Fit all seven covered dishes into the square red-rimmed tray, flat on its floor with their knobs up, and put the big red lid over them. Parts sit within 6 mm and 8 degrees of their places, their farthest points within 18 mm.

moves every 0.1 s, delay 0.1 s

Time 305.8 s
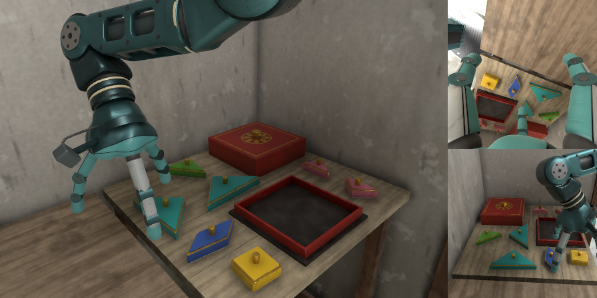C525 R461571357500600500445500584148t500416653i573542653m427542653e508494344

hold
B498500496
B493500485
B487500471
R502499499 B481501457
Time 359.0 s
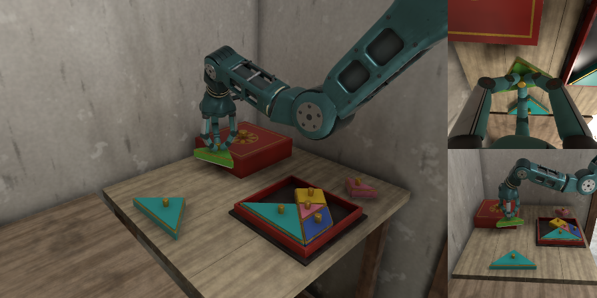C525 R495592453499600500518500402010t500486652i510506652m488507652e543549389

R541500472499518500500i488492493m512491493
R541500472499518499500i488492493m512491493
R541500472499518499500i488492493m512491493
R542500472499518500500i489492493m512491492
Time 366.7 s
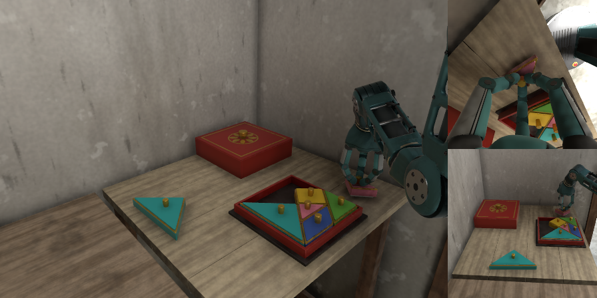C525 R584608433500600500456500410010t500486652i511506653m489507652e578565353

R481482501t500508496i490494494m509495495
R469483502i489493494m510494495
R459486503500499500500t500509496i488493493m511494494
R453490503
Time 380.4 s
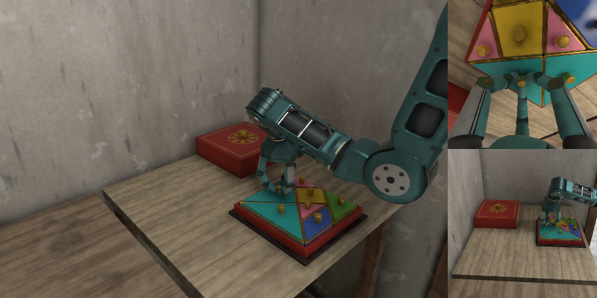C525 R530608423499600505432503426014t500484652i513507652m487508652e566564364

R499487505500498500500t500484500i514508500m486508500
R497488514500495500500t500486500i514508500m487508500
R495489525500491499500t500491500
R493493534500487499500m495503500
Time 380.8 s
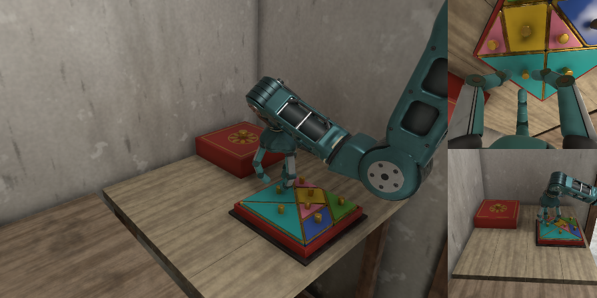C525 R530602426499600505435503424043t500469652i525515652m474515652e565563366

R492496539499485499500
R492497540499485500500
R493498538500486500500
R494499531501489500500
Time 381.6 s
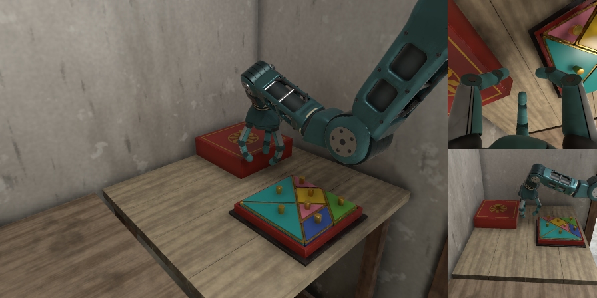C525 R523600453499600503465503406054t500465652i530518652m469518652e556557383

hold
hold
hold
R500499500e500503500
Re499508501
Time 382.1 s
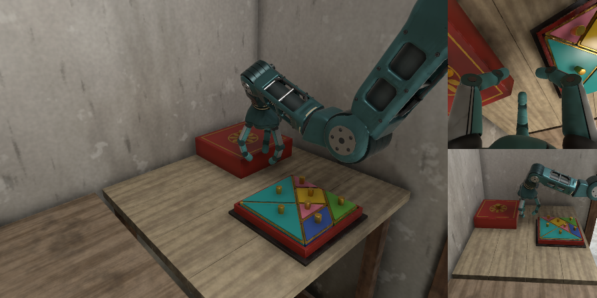C525 R523600453499600503466503406054t500465652i530518652m469518652e556556383

Re498512502
Re498514503
Re497515504
Re497516504
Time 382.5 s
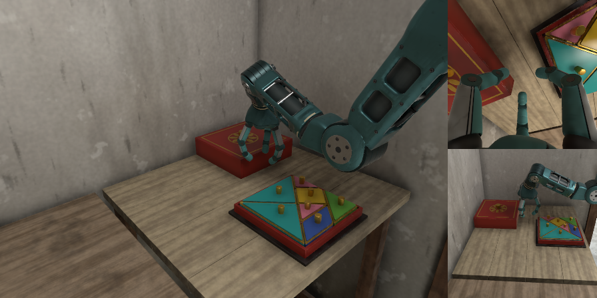C525 R523600453499600503466503406054t500465652i531518652m469518652e555561384

R500500500e497515504
Re498512503
R500500500e498509503
R500500500e499506502
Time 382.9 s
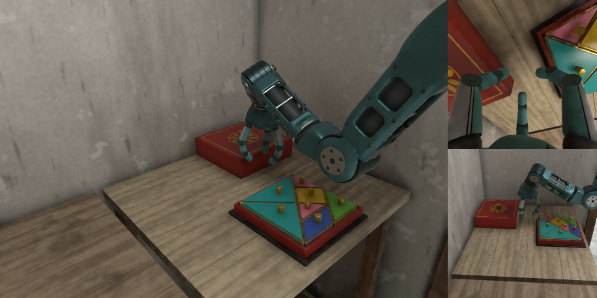C525 R523600453499600503466503406054t500465652i531518652m469518652e554567386

hold
hold
R499498503500498500500
R498494508500496500500
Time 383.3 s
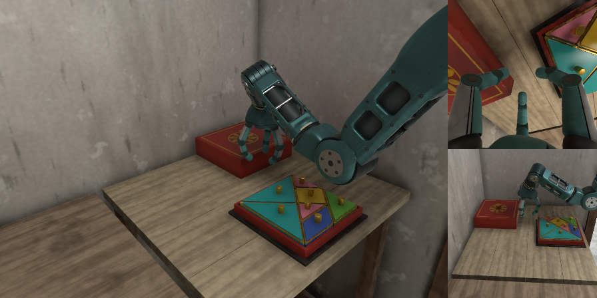C525 R523600453499600503466503406054t500465652i531518652m469518652e554569386

R496492520500493500500
R494491532499489499500
R493491541499485499500
R491491546500483500500
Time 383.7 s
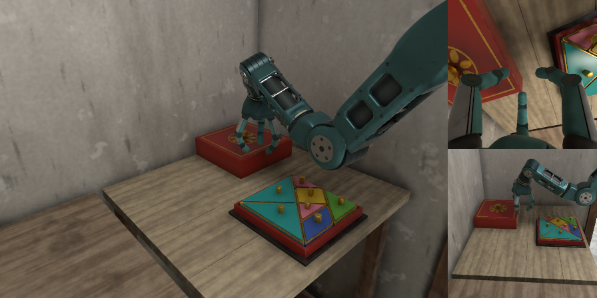C525 R521596464500600502479502402054t500465652i531518652m469518652e551565393

R490494548500482500500
R491496548500482500500
R491498546500483500500
R492500542500484500500
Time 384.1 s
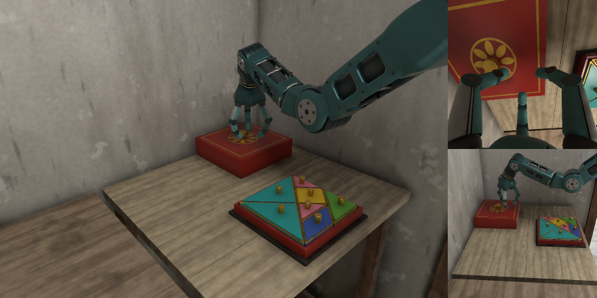C525 R516594484501600500506500400054t500465652i531518652m469518652e548552408

R493501533500487501500
R495501524501491501500
R498501514501495501500
R499501506
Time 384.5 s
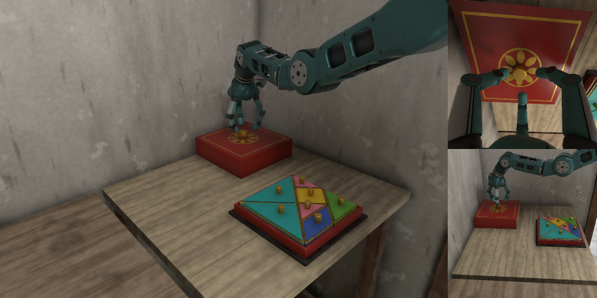C525 R513594497500600500523500403054t500465652i531518652m469518652e546536420

hold
hold
hold
R500503500t500502500i498499500m502499500
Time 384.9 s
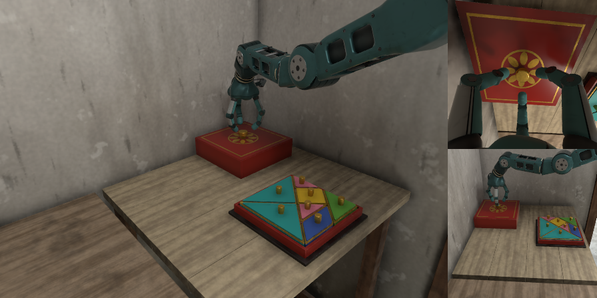C525 R513594498500600500524500403054t500465652i531518652m469518652e546534421

R500505500t500505500i496498500m504498500
R500507499
R500509499t500505500i496498500m504498500
R500512499t500505500i496498500m504498500
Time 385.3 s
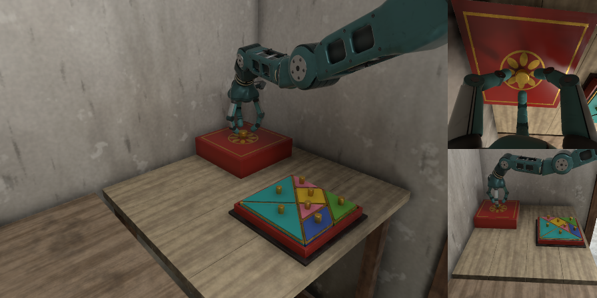C525 R513597498500600500524500403046t500469652i527516652m473516652e546534421

R500511500t500505500i496498500m504498500
R500508500t500505500i496498500m504498500
R500505500t500505500i496498500m504498500
R500503500t500505500i496498500m504498500
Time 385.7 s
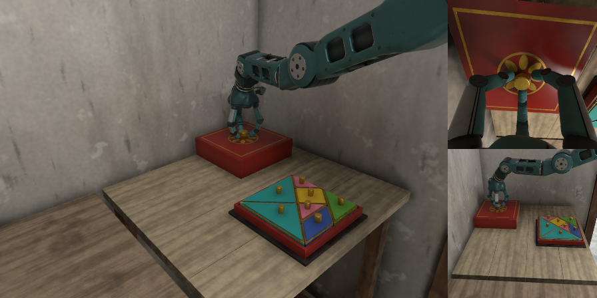C525 R513601498500600500524500403035t500475652i523513652m477513652e545533422

Rt500505500i496498500m504498500
Rt500499500i496498500m504498500
Ri496498500m504498500
Ri499499500m501500500
R500499500t500508497i493496496m508496496
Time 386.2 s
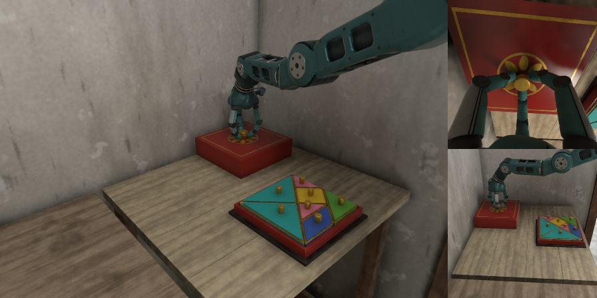C525 R513601498500600500524500403028t500477653i519511653m481511653e545532422

R500494500t500515494i485491491m516491491
R500488500t500520491i479488487m521488487
R501482498t500518492i481489489
R502477494500501500500
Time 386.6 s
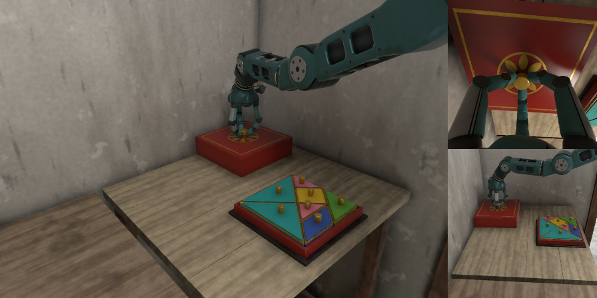C525 R513598498500600500524500403023t500479652i517510651m483510651e546534421

R504477483500503500500m519489489
R507478473500506500500
R510481464500508499500
R512483457500510499500
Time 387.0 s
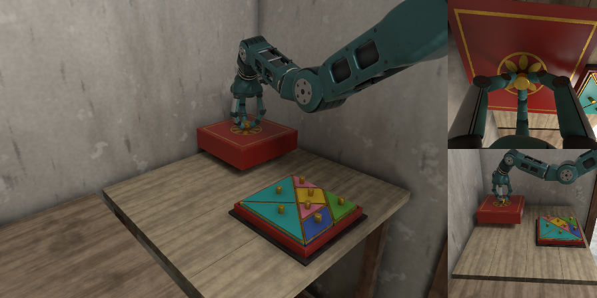C525 R515589489500600501518501402023t500480652i517510651m483510651e547544415

R513488454499511500500
R512492455499511500500
R510495463499509500500
R508497472499506500500
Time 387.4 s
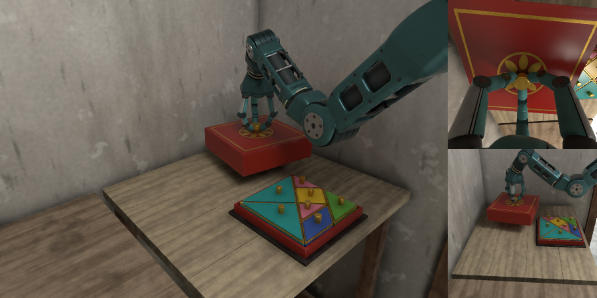C525 R521585470500600501502501400023t500480652i517510651m483510651e550558403

R505498483499504499500
R502499492
R500499497500501500500
hold
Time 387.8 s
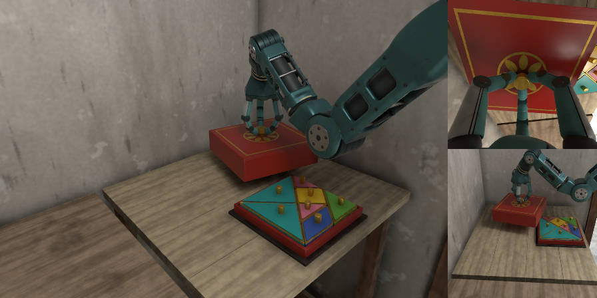C525 R523585464500600500497500400023t500480652i517510651m483510651e551562398

hold
hold
R501499500e501496499
Re502493497
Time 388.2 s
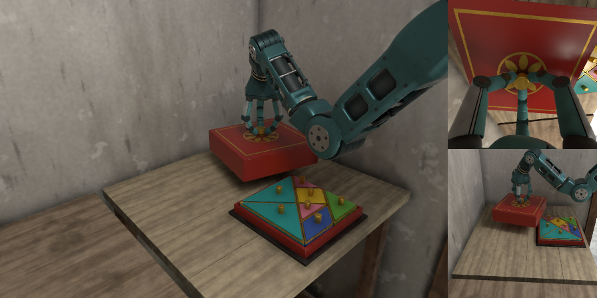C525 R523585464500600500497500400023t500480652i517510651m483510651e551562398

R500499500e502491497
Rt500518491i482490490e501492497
hold
hold
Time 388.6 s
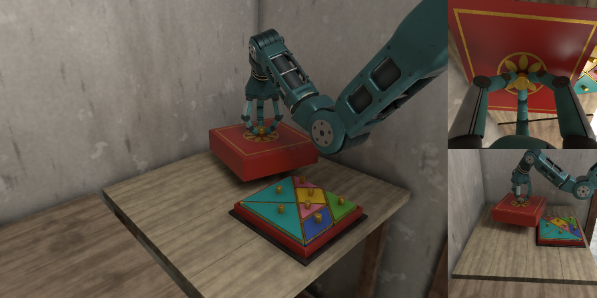C525 R523585464500600500497500400023t500480652i517510651m483510651e552559396

hold
hold
R501498497500499500500
R503498492
R505498481500497500500
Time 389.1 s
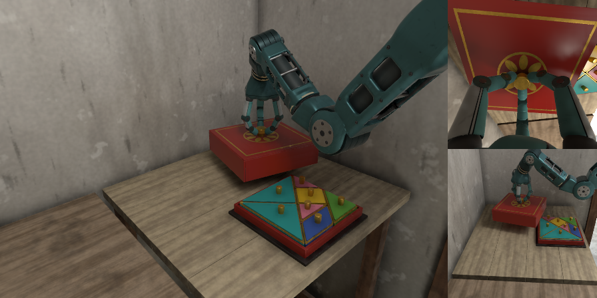C525 R523585463500600500497500400023t500480652i517510651m483510651e553559396

R508498470500495500500
R511499462500494500500
R512499457500494500500
R512499455499493500500i482491491m519490490
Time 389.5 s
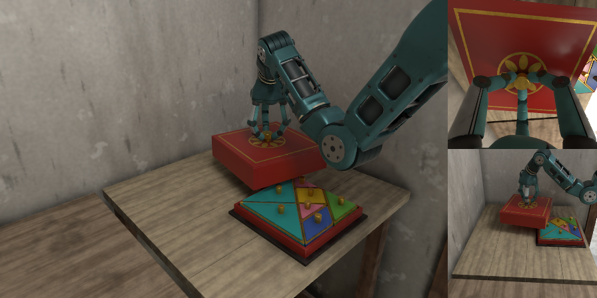C525 R527584452500600501504501400023t500480652i517510651m483510651e557564388

R512499455499493500500
R513500455499493500500i482491491m519490490
R513500455499493499500i482491490m519490489
R512499457500493499500i482491490m519490489
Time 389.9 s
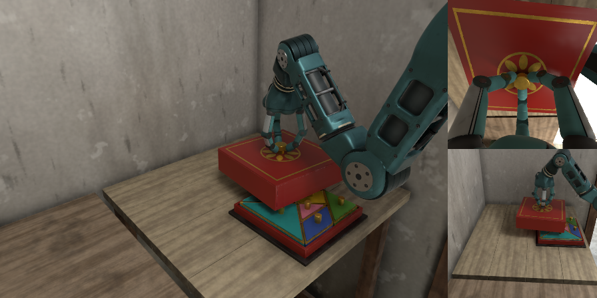C525 R533584432500600500514500401023t500480652i517510651m483510652e564571374

R510499462500494500500i482491490m519490489
R508500469499496500500i482491490m519490489
R506500478499497500500t500519491i482491490m519490489
R503499488i482491490m519490489
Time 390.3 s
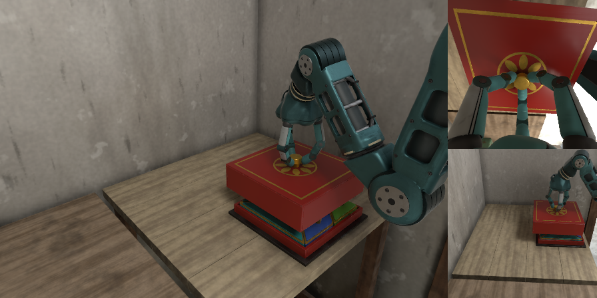C525 R538584416500600501523501403023t500480652i517510651m483510652e571574362

R502499495499499500500i482491490m519490489
Ri482491490m520490489
Ri481491490m520491489
Ri481491490m520491489
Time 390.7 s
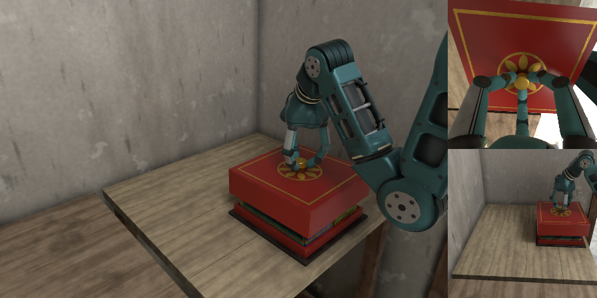C525 R539585412500600500525500403023t500480652i517510651m483510652e573574360

Ri481491490m520491489
Ri482491490m520491489
R500500499i481491490m520491489
R500502499501501500500i481491490m520491489
R500504499i481492490m520491489
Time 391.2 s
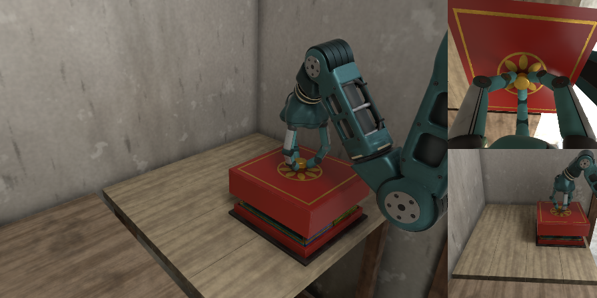C525 R539585412500600500525500403023t500480652i517510651m483510652e573574360

R501506499501501500500i481492490m520491489
R501508499t500519490i481492490m520491489
R500511499i481492490m520491489
R500512500i481492490m520491489
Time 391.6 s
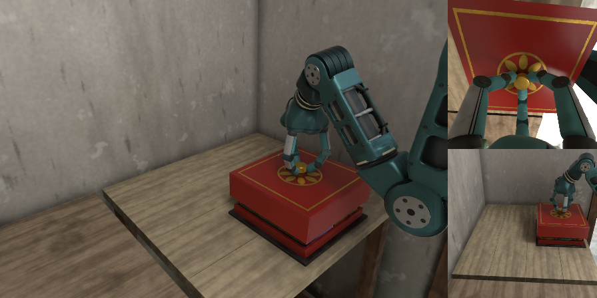C525 R540588412500600501523501403023t500480652i517510651m483510652e575575357

R500512500i481492490m520491489
R500511500i481492490m520491489
R500508500i481492490m520491489
R500507500i481492490m520491489
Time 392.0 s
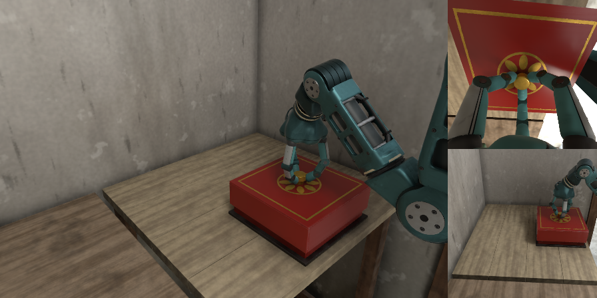C525 R540593412500600501523501403023t500480652i517510651m483510652e578575353

R500507500i481492490m520491489
R500507500i481492490m520491489
R500506500i481492490m520491489
R500504500i481492490m520492489
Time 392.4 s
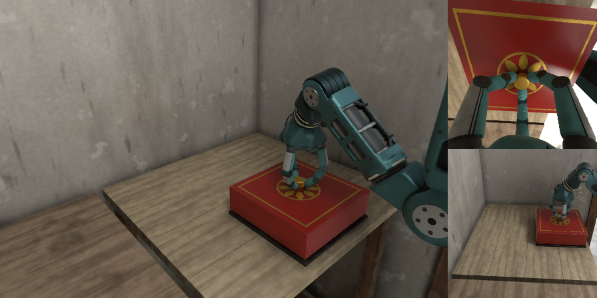C525 R540597412500600501523501403023t500480652i517510651m483510652e579575351

R500502499i481492490m520492489
Ri481492490m520492489
Ri481492490m520492489
Ri481492491m520492490
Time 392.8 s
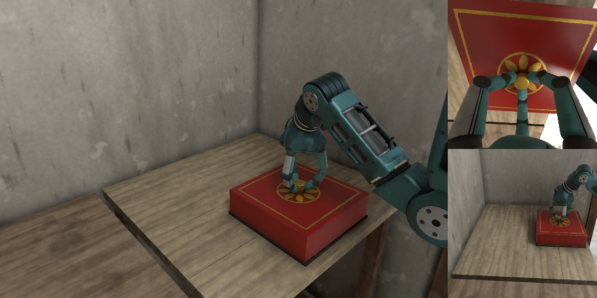C525 R540599412500600501523501403023t500480652i517510652m483510652e580575351

Ri481492491m520492490
R500500500t500515493i486494493m515494493
Rt500505498i495498498m505498498
Rt500499500i501500500m499500500
Rt500499500
R500499500t500498500i501501500m499501500
R500494500t500498500i502501500m498501500
R500489500t500495500i505503500m495503500
R500485500t500489500i510506500m490506500
